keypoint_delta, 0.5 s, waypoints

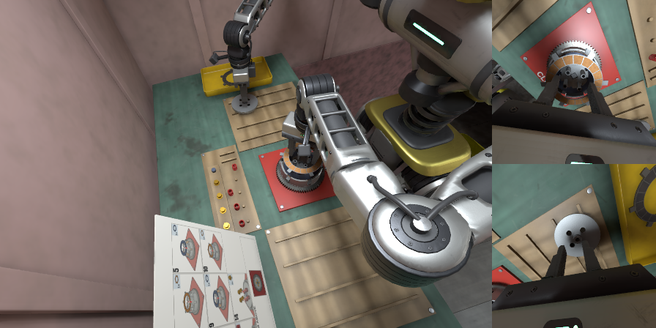R -56 538 645, 0 100 0, -1 0 100, 31. L 106 507 349, 1 100 0, -87 1 49, 53. Base. Camera 599, -8 84 54, 100 9 0

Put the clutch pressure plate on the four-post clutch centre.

R496510508500500500500500500 L501500499494499503502501501 B500500500
